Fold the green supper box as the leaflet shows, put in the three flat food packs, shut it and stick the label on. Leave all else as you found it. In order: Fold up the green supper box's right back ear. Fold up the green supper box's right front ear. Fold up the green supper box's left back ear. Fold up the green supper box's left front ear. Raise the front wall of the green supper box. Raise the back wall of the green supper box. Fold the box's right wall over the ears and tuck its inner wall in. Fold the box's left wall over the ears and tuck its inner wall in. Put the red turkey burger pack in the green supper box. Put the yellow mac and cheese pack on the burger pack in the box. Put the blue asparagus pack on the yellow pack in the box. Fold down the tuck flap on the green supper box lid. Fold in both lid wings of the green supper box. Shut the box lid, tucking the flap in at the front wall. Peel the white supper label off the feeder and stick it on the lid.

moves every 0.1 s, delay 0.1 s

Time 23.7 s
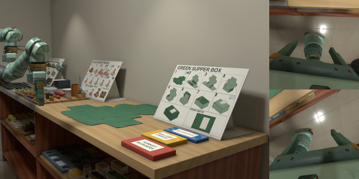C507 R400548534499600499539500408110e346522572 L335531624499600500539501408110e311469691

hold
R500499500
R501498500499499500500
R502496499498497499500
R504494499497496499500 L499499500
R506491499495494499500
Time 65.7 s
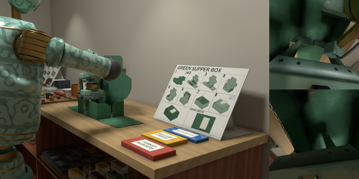C507 R442577606496600498582504558054e473514541 L436558637499600499418499443090e370496665

hold
R502497499
R503482497
R504463495e509479496
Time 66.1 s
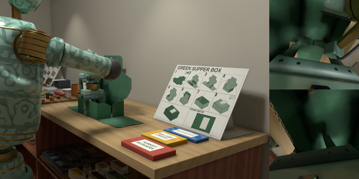C507 R443575606496600497582505558054e473513541 L436558637499600499418499443090e370496665

R505452493e511471495 L500510501
R510452487499500501500e514469489
R517459479499502501500
R525473470499512500500
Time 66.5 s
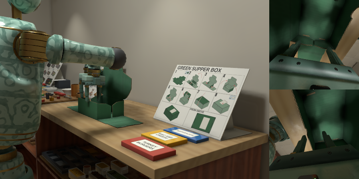C507 R446556601495600497582506557054e478502538 L436558637500600500418499443090e370496665

R532486464499524499500
R535494461499533499500
R536497460499538499500
R538499462499540499500
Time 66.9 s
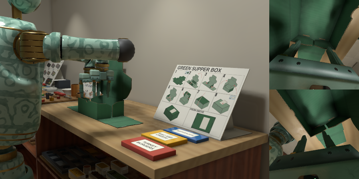C507 R459550585495600499597505523054e487494521 L436558637499600500418499443090e370496665

R540501464499540499500
R541505467498539499500
R542508469498539499500
R543509472499539498500
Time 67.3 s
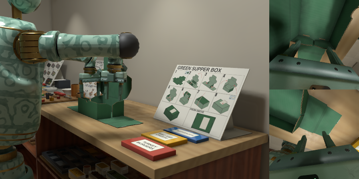C507 R475551569496600500593503464054e490490500 L436558637499600500418499443090e370496665

R541509473499537498500
R535508477499531498500
R528506483499524499500
R516504491499514499500
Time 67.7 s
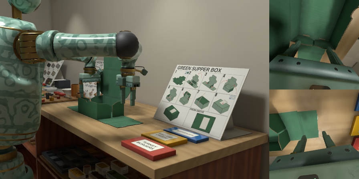C507 R491555558499600501564501423054e490490487 L436558637499600500418499443090e370496665

hold
R501500501
R501500501500499500500
hold
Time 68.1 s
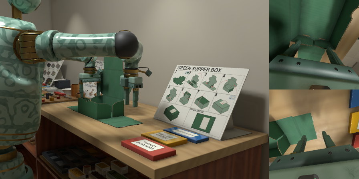C507 R494555556500600500557500418054e489490485 L436558637499600500418499443090e370496665

hold
R503509498500498500460
R506519495500497500460
R507527492500496500460
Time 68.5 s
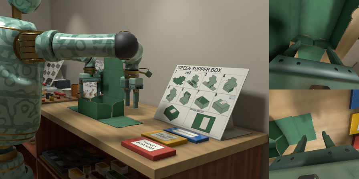C507 R494556556500600500559500419053e489491484 L436558637499600500418499443090e370496665

R508532492500495500478
R506532494500495500500
R503530498500495500500
R501524500
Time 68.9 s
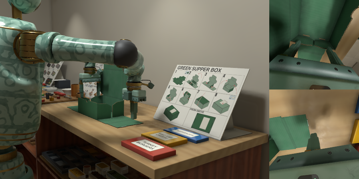C507 R497571552500600500565500424000e489497483 L436558637499600500418499443090e370496665

R501519501500499500500
R501514501
R500510501
R498506504
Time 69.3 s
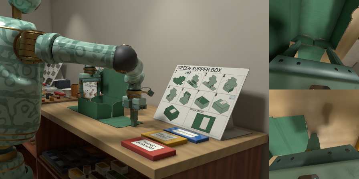C507 R497578552500600500566500425000e488502484 L436558637499600500418499443090e370496665

R495505507
R494504509
R494503509502500500500
R496499507508500496500
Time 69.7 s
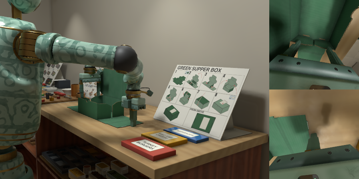C507 R496578553501600500566499425000e489502485 L436558637499600500418499443090e370496665

R498496505514501492500
R498494504523505488500
R497493505529509489500
R495494505530512508500
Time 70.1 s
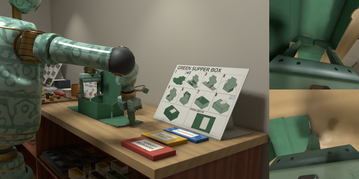C507 R495576555516596524563509423000e486503475 L436558637499600500418499443090e370496665

R495495506529511527500
R497495508524503531500
R498495508519495526500
R497495509517491523500
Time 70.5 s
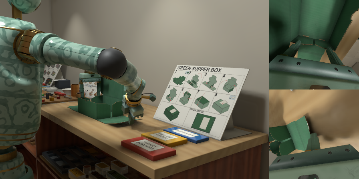C507 R494575556489581557544556430000e480504461 L436558637499600500418499443090e370496665

R496494509516489522500
R494489510515488519500
R492482511513488515500
R490474514508492509500e502508510
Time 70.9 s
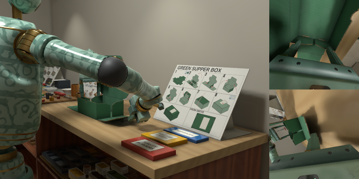C507 R492571560457558569533581452000e480511464 L436558637499600500418499443090e370496665

R488472517
R487486519
R486503520
R485508521498500499500
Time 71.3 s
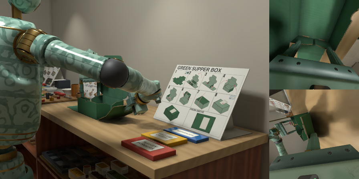C507 R487563567451553570531585457000e481512467 L436558637499600499418499443090e371496665

R485504522497500498500
R487490520497500498500
R489479515496500498500
R494483509
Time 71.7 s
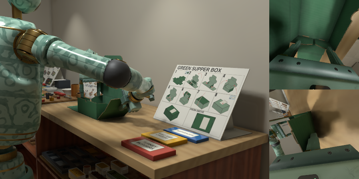C507 R481561575453557567533582454000e483513472 L436558637499600500418499443090e370496665

hold
hold
hold
hold
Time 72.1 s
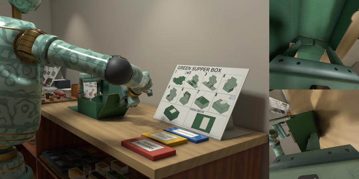C507 R480558576453558566534581452000e484511473 L436558637499600500418499443090e370496665

R498504504497500497540
R494506510494500495540
R485500522492500494540
R478494531491500494540
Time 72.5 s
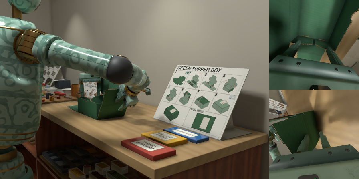C507 R478560579456564563537577448045e485510475 L436558637499600500418499443090e371496665

R477496532491500495535
R482501526492500495500e508488534
R487506519489500492500
R490509514485499490500
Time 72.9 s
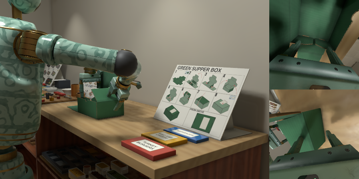C507 R469559591462575554543566438080e489505488 L436558637499600500418499443090e371496665

R494512509483499488500
R497514504483500488500
R500514501483500488500
R501512500484500489500
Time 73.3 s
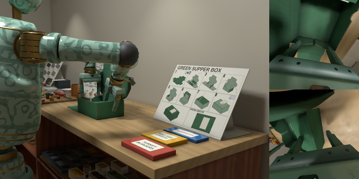C507 R467563594476591534552541425080e490498504 L436558637499600499418499443090e371496665

R501510500484500489500
R501509500484500489500
R501507500484500489500
R502506500486500489500
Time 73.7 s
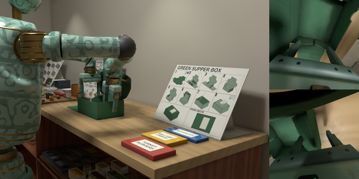C507 R467567594492599511557514419080e488492518 L436558637499600499418499443090e371496665

R505509503495500487500
R509512506504500486500
R510514507509500486500
R509513506509500487500
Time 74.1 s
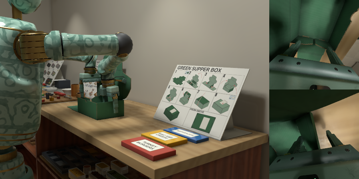C507 R470571595511599508558500418080e485489527 L436558637499600499418499443090e371496665

R506508504506500492500
hold
hold
hold
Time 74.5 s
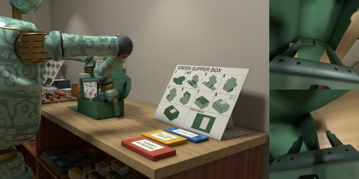C507 R471573596521597516558501418080e485490527 L436558637499600499418499443090e371496665

R501501500500500500460
R502502498500500500460
R503502497500500500460
R503502497499500500460
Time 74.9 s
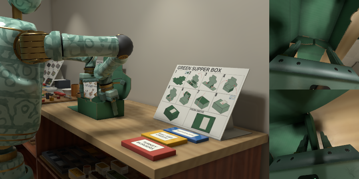C507 R471573596521597516558501418042e485491526 L436558637499600499418499443090e371496665

hold
R502503499499500499500
hold
hold
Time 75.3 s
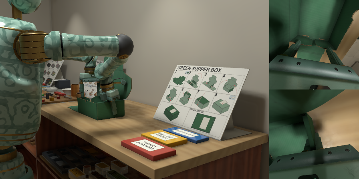C507 R473573595521597515557500418009e485490525 L436558637499600499418498443089e371496665

R499506503500500500497
R499510503
R499514503
R499517503501500501508
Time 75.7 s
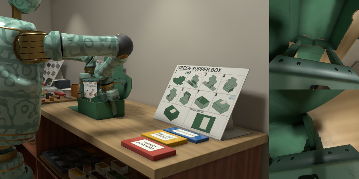C507 R473573595522597515558499418009e485490526 L436558637498600499418498443090e371496665

R499519502
R499514503
R499514503500500500500
R499515503
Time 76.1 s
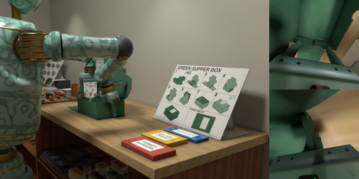C507 R473576595521597515558500418010e485492526 L436558637498600499418498443089e371496665

hold
R501501502500500500500 L501502502500500500500
hold
L501502502
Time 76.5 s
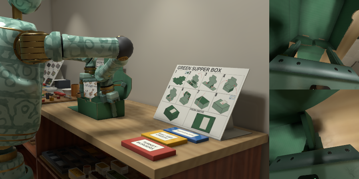C507 R473576595520597514558500418010e485492526 L437558637499600499418498443090e371496665

hold
hold
R500504500500500499490 L499496500
R501505501 L499490500
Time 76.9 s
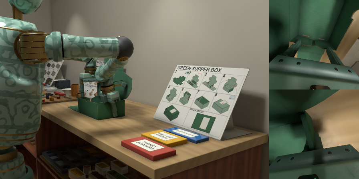C507 R473576595520597514558500418009e485492526 L437558637499600499418498443090e371496665

R502506500 L497485502
L493483506
R501506500 L485486514
L478490520500499500500
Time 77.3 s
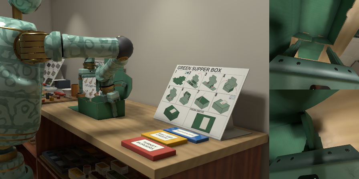C507 R473576595520597514558500418009e485492526 L434552639499600499418498443090e369492666

L475496524500490500500
L475500526500479501500
L477503527500466501500
L479505529500454500500
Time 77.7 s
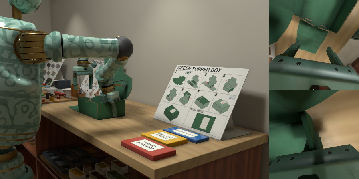C507 R473576595520597514558499418009e485492526 L425550648499600499428498431090e357490670

L481507530500449500500
L483507531500448501500
L486508531500449501500
L488509530501451500500
